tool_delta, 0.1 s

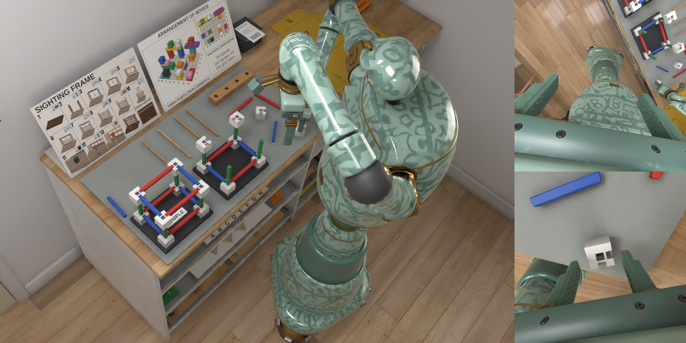R 304 1537 1259, 0 100 0, 22 0 98, 57. L 147 938 773, 0 100 0, -5 0 100, 110. Base. Camera 1612, 7 83 55, 100 -9 0

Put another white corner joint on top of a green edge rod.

R500500509500500500500 L500500500
